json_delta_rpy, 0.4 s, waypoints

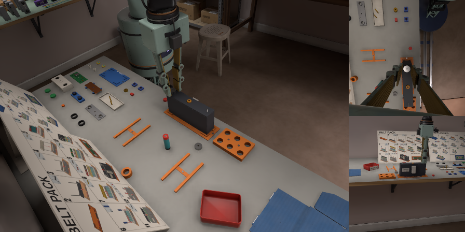R 572 -350 122, 0 0 -100, 17 98 0, 31. Base. Camera 1051 -761 606, -54 46 -71, 71 70 -9

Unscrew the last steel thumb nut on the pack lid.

{"arm": {"position": {"x": 0.2, "y": 0.4, "z": 1.0}, "rotation": {"roll": -0.1, "pitch": -0.1, "yaw": 0.1}, "grip": 0.10}, "base": {"forward": -0.2, "left": 0.0, "turn_left": 0.0}}
